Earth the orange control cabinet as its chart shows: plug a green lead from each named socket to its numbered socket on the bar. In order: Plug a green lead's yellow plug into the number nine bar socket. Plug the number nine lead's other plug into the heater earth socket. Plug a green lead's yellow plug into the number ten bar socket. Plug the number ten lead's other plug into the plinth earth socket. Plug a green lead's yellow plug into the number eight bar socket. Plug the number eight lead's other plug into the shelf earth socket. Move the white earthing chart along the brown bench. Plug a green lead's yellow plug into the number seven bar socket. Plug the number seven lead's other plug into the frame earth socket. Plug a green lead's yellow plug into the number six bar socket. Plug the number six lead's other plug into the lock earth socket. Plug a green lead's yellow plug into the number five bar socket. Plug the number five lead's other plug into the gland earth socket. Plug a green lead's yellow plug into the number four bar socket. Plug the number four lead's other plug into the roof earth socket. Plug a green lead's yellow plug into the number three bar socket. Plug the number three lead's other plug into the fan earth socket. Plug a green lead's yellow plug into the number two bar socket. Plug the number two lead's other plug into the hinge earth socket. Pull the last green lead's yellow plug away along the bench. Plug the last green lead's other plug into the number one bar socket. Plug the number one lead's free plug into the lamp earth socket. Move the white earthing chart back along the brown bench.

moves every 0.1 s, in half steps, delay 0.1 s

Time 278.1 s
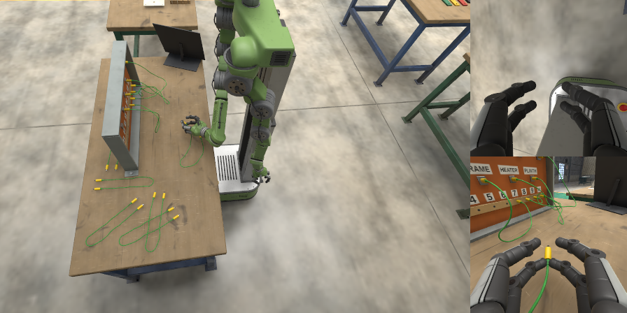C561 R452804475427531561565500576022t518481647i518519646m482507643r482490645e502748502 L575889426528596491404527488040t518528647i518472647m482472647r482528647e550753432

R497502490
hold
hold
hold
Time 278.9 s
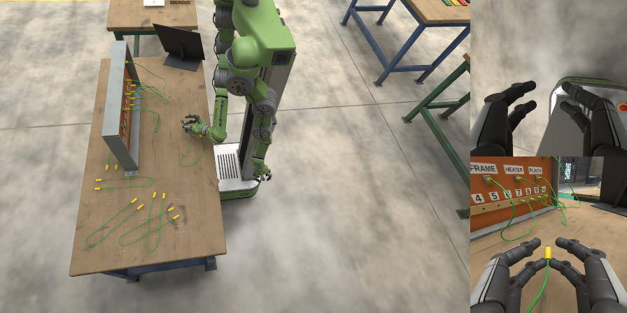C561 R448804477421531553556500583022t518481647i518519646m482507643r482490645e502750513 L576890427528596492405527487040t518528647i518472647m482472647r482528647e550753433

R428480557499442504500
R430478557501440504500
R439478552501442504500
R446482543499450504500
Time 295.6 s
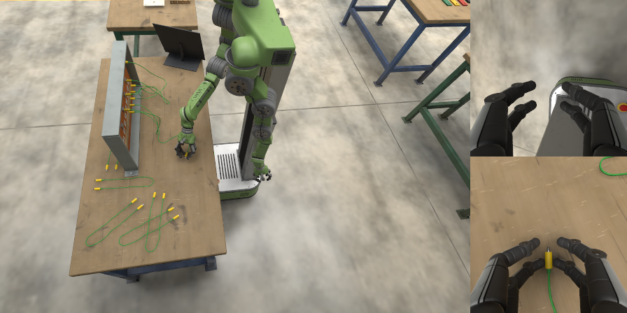C561 R453816426490588454402500521028t518478647i518522647m482515644r482485644e495742520 L576890427528596492405527487040t518528647i518472647m482472647r482528647e551753433

Rm500508502r500492502
Rm500506502r500494502
Rm500504501r500496501
R499492504494498501500
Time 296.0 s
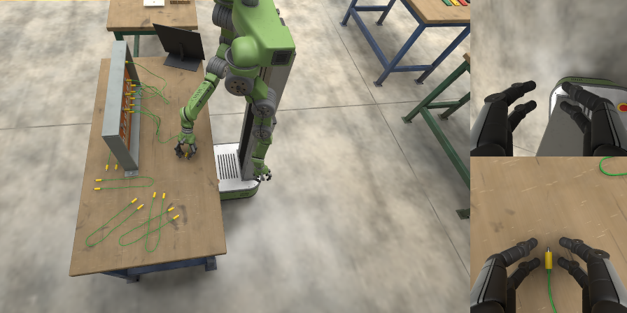C561 R453816426490588454402500521033t518475647i518525647m482523647r482477646e495742520 L576890427528596492405527487040t518528647i518472647m482472647r482528647e551753433

R498480512484496502500
R498478518469494504500m500501500
R497486526459492507500r500499500
R496494528455492508500
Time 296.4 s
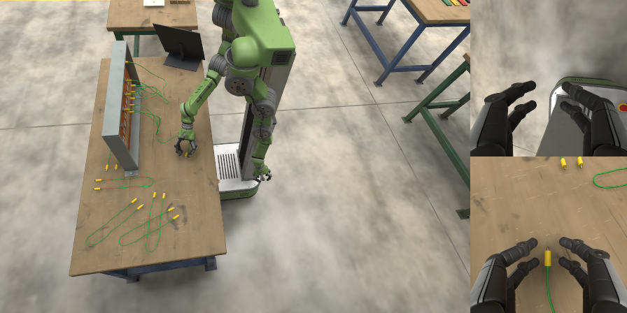C561 R452813428490578438401500516034t518475647i518525647m482525647r482476646e500745530 L576890427528596492405527487040t518528647i518472647m482472647r482528647e551753433

R497496524455494508500
R502496518457500506500
R504496513455504506500
R505494511457506506500
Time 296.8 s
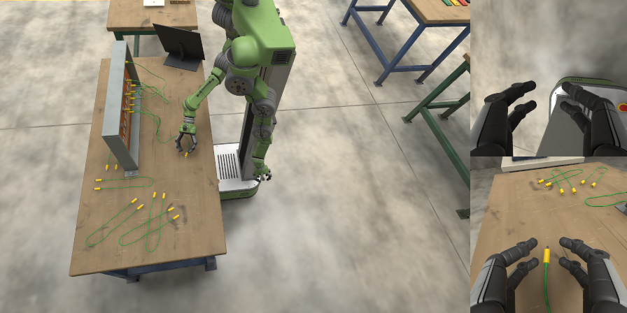C561 R453811431488554417401500515034t518475647i518525647m482525647r482475646e507751539 L576890427528596492405527487040t518528647i518472647m482472647r482528647e551753433

R505494509463508507500
R505494505471508506500
R504496503481506504500
R502496502488504502500
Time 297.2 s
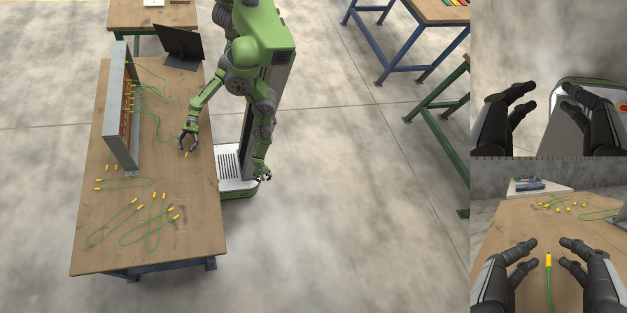C561 R454809432481535408402500520034t518475647i518525647m482525647r482475646e510756544 L576890427528596492405527487040t518528647i518472647m482472647r482528647e551753433

R502498502492502503500
R500500502494502501500
hold
R500500500
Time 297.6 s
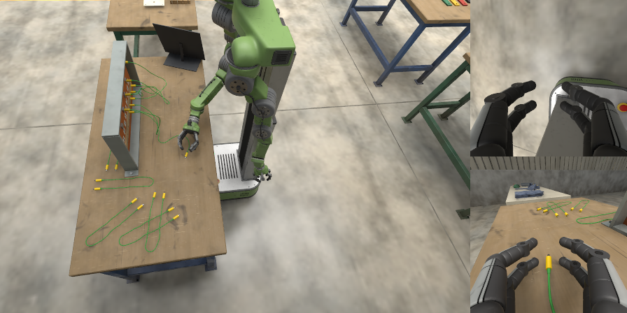C561 R454809433480531407402500521034t518475647i518525647m482525647r482475646e511757545 L576890427528596492405527487040t518528647i518472647m482472647r482528647e551753433

hold
hold
B499502497
B497506490
B494512478
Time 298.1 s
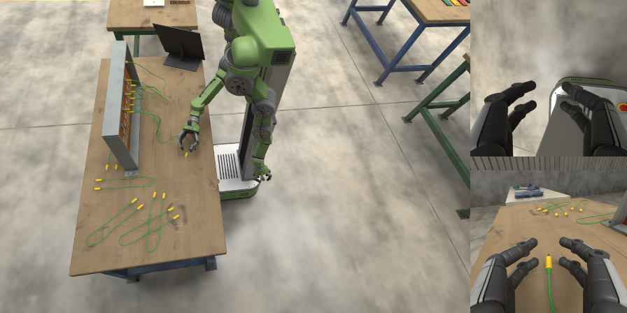C561 R454809433479531407403500522034t518475647i518525647m482525647r482475646e512757544 L575890425528596492405527488040t518528647i518472647m482472647r482528647e551753432

B490519466
B487526455
B485531446
B483535437
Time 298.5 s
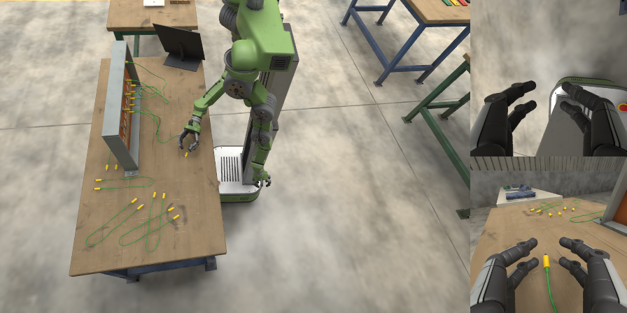C561 R453809433467531411406500534034t518475647i518525647m482525647r482475646e525757536 L573890411527596488404527500040t518528647i518472647m482472647r482528647e550753420

B481539430
B480543425
B479545422
R498500498 B479545421
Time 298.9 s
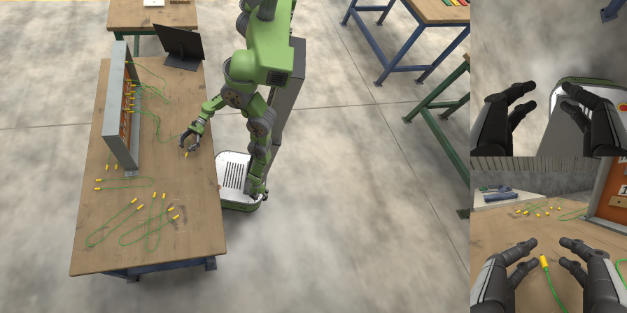C561 R453809434449531420416500554034t518475647i518525647m482525647r482475646e546757520 L565890386524596483406527521040t518528647i518472647m482472647r482528647e544753400

B479545420
B480544422
B480541427
B482538433
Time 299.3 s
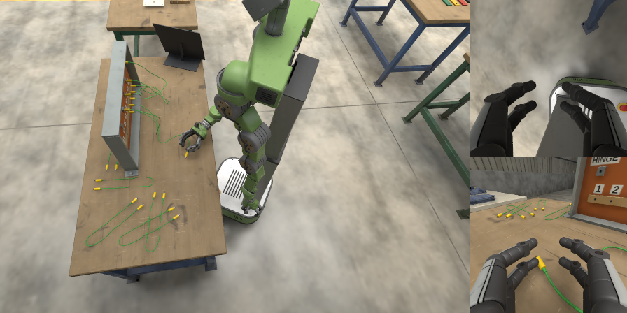C561 R453809435430531436432500573034t518475647i518525647m482525647r482475646e562757497 L549890361519596478414527544040t518528647i518472647m482472647r482528647e534753382

B484534440
B486529448
B488523458
B491517470
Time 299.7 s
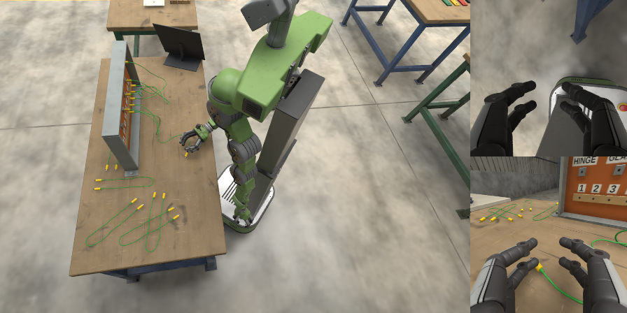C561 R452809436422531445443500582034t518475647i518525647m482525647r482475646e570757480 L538890349516596475421527555040t518528647i518472647m482472647r482528647e524753371

B494510482
B498504493
hold
hold
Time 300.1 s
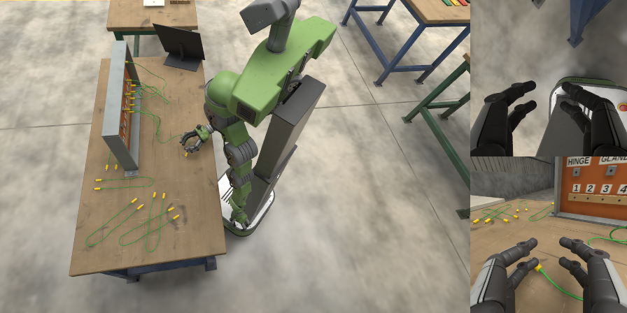C561 R452809436420531448445500584034t518475647i518525647m482525647r482475646e572757477 L535890347515596475423527558040t518528647i518472647m482472647r482528647e522753369

hold
hold
hold
R493494490498490504500
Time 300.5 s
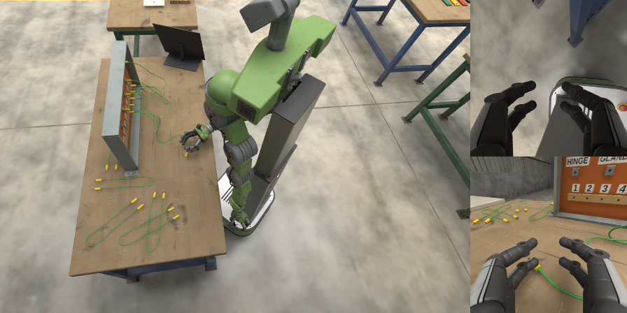C561 R452809437420531448445500584034t518475647i518525647m482525647r482475646e572757477 L535890347515596475423527558040t518528647i518472647m482472647r482528647e522753369

R486488485495480506500
R487484480495464506500
R495482474497450502500
R505482476500444500500
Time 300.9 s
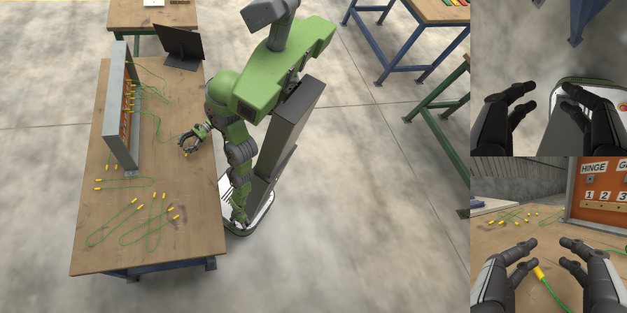C561 R451805431434526429427500568034t518475647i518525647m482525647r482475646e562759476 L535890347515596475423527558040t518528647i518472647m482472647r482528647e522753369

R512486486503442498500
R513490500506442495500
R510494510506446495500
R503498518505458496500
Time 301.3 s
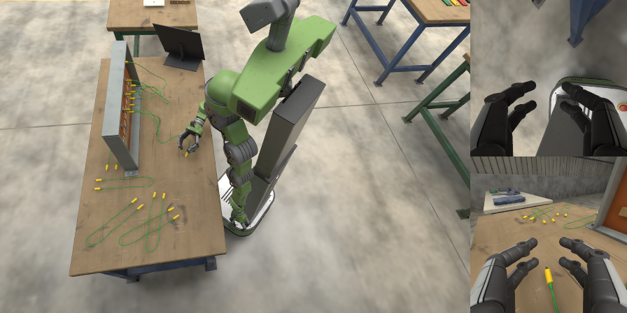C561 R454803429467529410406500534034t518475647i518525647m482525647r482475646e546757477 L535890347515596475423527558040t518528647i518472647m482472647r482528647e522753369

R497500520503470498500
R498500514503484498500
hold
hold
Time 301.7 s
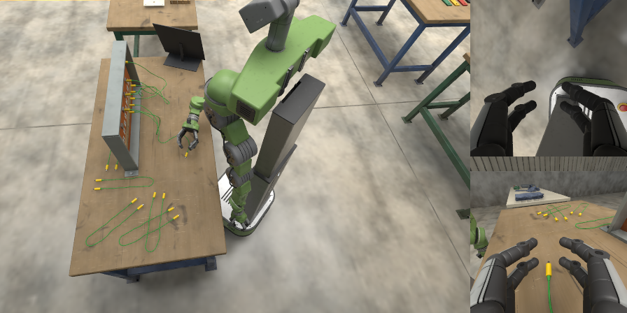C561 R454803432480531407402500521034t518475647i518525647m482525647r482475646e537755479 L535890347515596475423527558040t518528647i518472647m482472647r482528647e522753369

hold
hold
R501512502t500503500i500496499m500497500r500502500
R501526504t500505500i500494499m500495500r500505500
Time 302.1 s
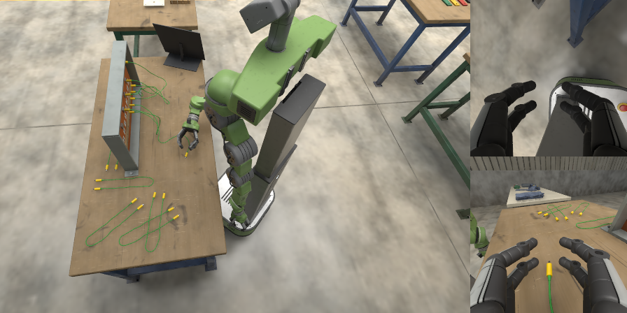C561 R454804432480531407402500521032t518476647i518524647m482524647r482475646e537755479 L535890347515596475423527558040t518528647i518472647m482472647r482528647e522753369

R502536506t500505500m500495500
R501540504t500501500i500499500m500499500r500501500
R502538503t500506498i500491497m500491497r500509497
R501532502t500501500i500499500m500499500r500502500
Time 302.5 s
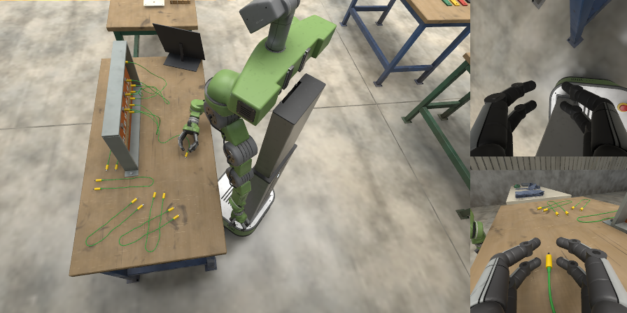C561 R454812433480531407402500521021t518481646i518519646m482519646r482480646e533756480 L535890347515596475423527558040t518528647i518472647m482472647r482528647e522753369

R501524502t500504499i500495499m500494499r500506499
R501516502t500498501i500503501m500503501r500498501
R501506502500500500500m500502501r500498501
Ri500503501
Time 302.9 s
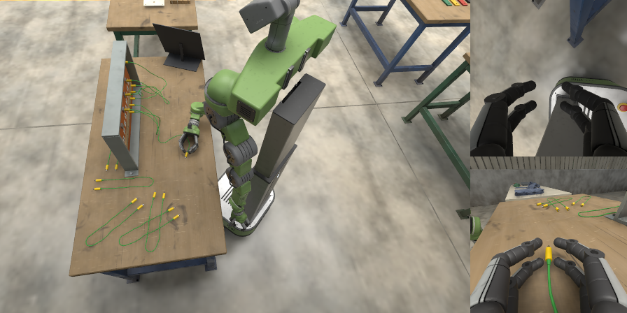C561 R454816433480531407402500521019t518482646i518518646m482517646r482483646e531756481 L535890347515596475423527558040t518528647i518472647m482472647r482528647e522753369

R503500500m500502501
hold
hold
Rm500501500
hold
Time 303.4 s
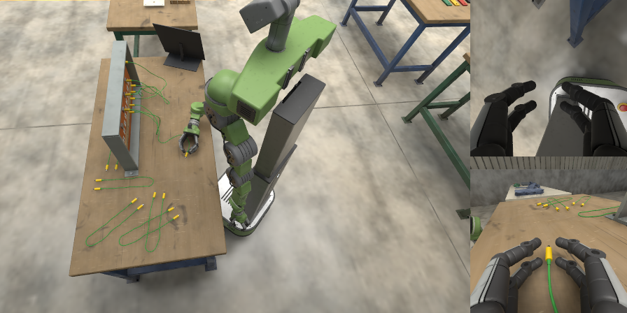C561 R454816433480531407402500521021t518481647i518519646m482519646r482482646e531756480 L535890347515596475423527558040t518528647i518472647m482472647r482528647e522753369

R503502500m500502500r500499500
hold
Rr500498501
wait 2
Rm500485496r500515495
Rm500484494r500517493
Rm500488496r500514495
Rm500494497r500508496
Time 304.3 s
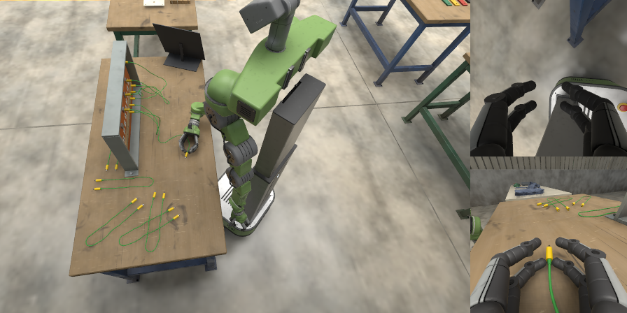C561 R454816433480531407402500521021t518481647i518519646m482510644r482491643e531756480 L535890347515596475423527558040t518528647i518472647m482472647r482528647e522753369

hold
hold
Rm499494498r500507497
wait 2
R501490502
R501480502
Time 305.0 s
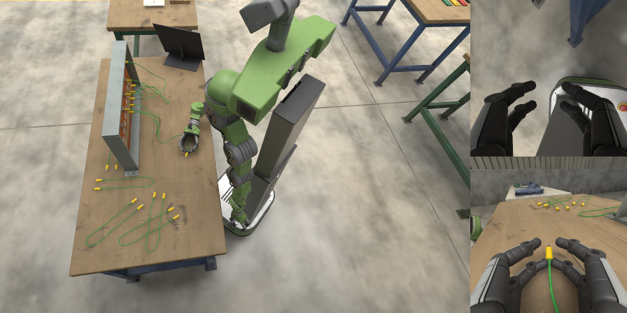C561 R455815433480531407402500521021t518481647i518519646m482510644r482492643e532756480 L535890347515596475423527558040t518528647i518472647m482472647r482528647e522753369

R500464500
R500454500
R501454502
R501466502
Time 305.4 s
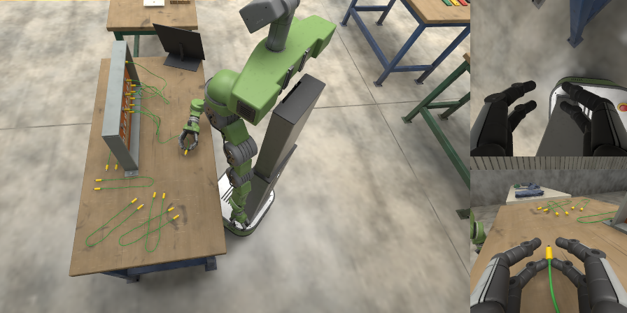C561 R454807433480531407402500521022t518481647i518519646m482510644r482492643e536756480 L535890347515596475423527558040t518528647i518472647m482472647r482528647e522753369

R501480502
R500492500
hold
hold
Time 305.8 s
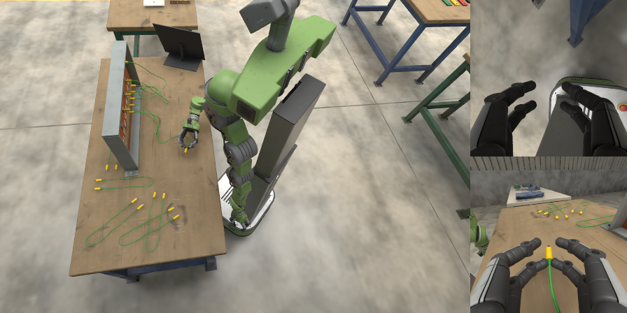C561 R454805433480531407402500521022t518481647i518519646m482510644r482492643e537755479 L535890347515596475423527558040t518528647i518472647m482472647r482528647e522753369

R488484524498510501500
R472468549498522501500
R457450575500534500500
R449438591500542500500
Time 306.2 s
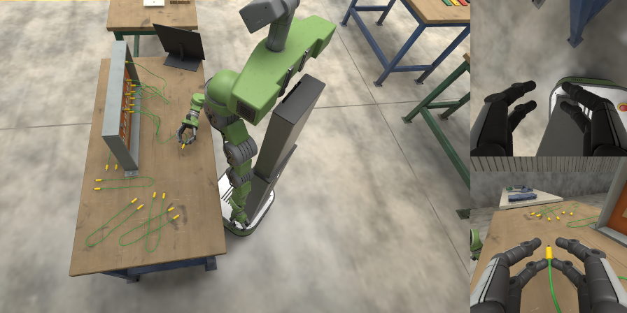C561 R449799442467531411406500535022t518481647i518519646m482510644r482492643e540755481 L535890347515596475423527558040t518528647i518472647m482472647r482528647e522753369

R446432601500546500500
R450434603500548500500
R451434605500548500500
R452434606500546500500
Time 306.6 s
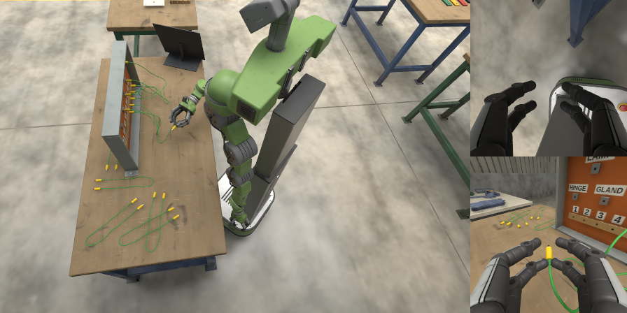C561 R437785464439531427423500564022t518481647i518519646m482510644r482492643e545754482 L535890347515596475423527558040t518528647i518472647m482472647r482528647e522753369

R453434608500546500500
R455436609500546500500
R455436609501546502500
R452436609501546502500
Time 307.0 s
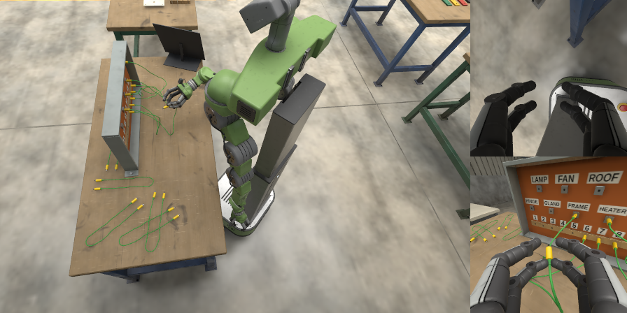C561 R426771488419531450448500585022t518481647i518519646m482510644r482492643e545752484 L535890347515596475423527558040t518528647i518472647m482472647r482528647e522753369

R444438605500544500500
R433442598500542500500
R415446587500540500500
R400454570502534499500
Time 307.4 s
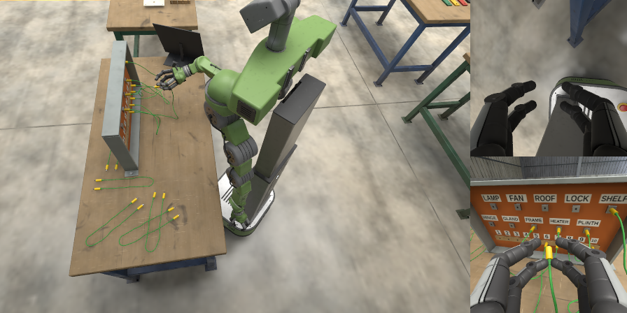C561 R412759509408531476475501597022t518481647i518519646m482510644r482492643e537748488 L535890347515596475423527558040t518528647i518472647m482472647r482528647e522753369

R389466546502526499500
R391478522503518500500
R411488505501510502500
R438494494
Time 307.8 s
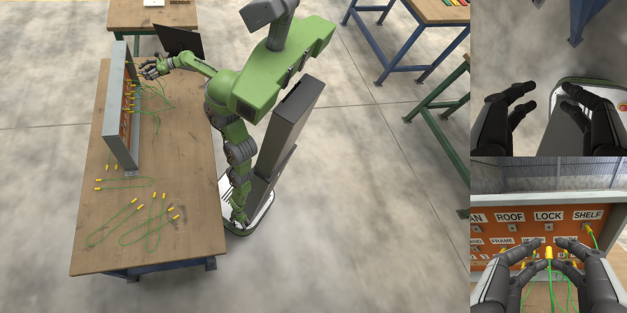C561 R390754516406531488487501599022t518481647i518519646m482510644r482492643e520740493 L535890347515596475423527558040t518528647i518472647m482472647r482528647e522753369

R468498494
hold
hold
hold
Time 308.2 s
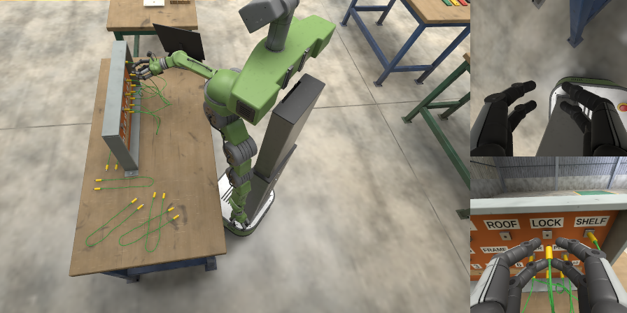C561 R386753516406531489488500599022t518481647i518519646m482510644r482492643e516738494 L535890347515596475423527558040t518528647i518472647m482472647r482528647e522753369

hold
hold
R499500498500500497500
R486500495502502493500
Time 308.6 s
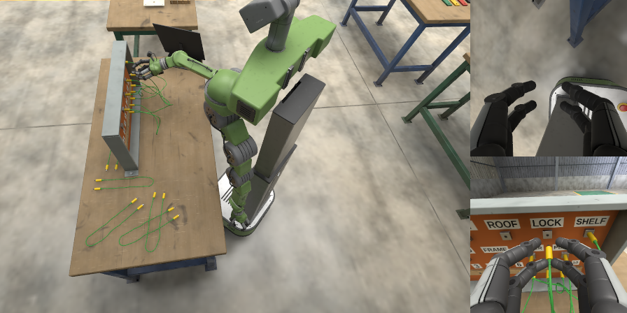C561 R385754516406532489488500599022t518481647i518519646m482510644r482492643e516738494 L535890347515596475423527558040t518528647i518472647m482472647r482528647e522753369

R474500492503504490500
R468500491501502492500
R467500492
R472498496
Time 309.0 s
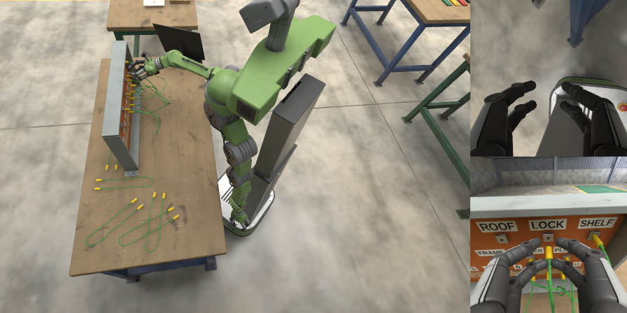C561 R379754514407536490489500599022t518481647i518519646m482510644r482492643e509733494 L535890347515596475423527558040t518528647i518472647m482472647r482528647e522753369

R480500497
R486498498
R490498497
R496496498
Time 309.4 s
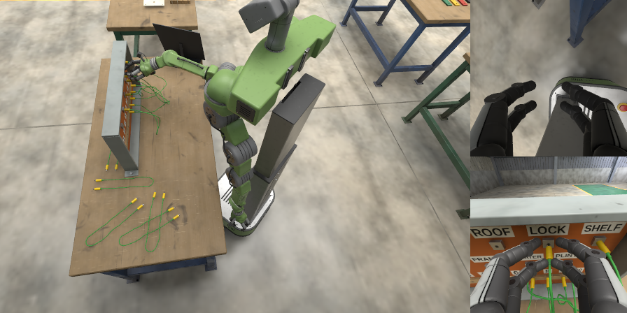C561 R375754514407537490489500599022t518481647i518519646m482510644r482492643e506731495 L535890347515596475423527558040t518528647i518472647m482472647r482528647e522753369

hold
hold
hold
hold
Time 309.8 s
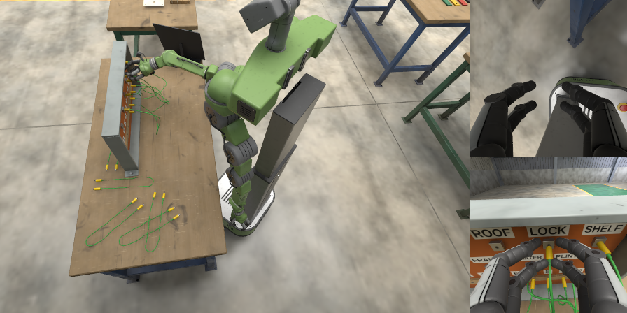C561 R375754514408537490490500599022t518481647i518519646m482510644r482492643e506731495 L535890347515596475423527558040t518528647i518472647m482472647r482528647e522753369

hold
R492498499
R486496498
R482494496
R479496496
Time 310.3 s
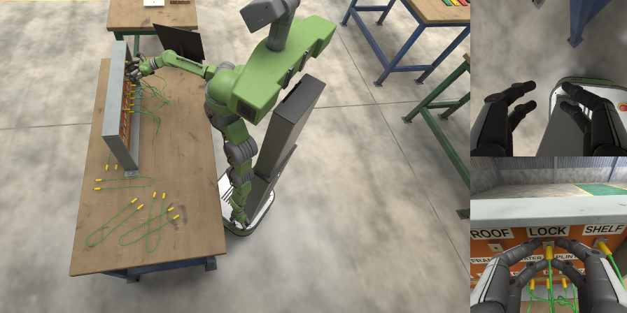C561 R374754514408537490490500599022t518481647i518519646m482511644r482492642e504729495 L535890347515596475423527558040t518528647i518472647m482472647r482528647e522753369

R478498497
R479500498
R492498499
R500498500
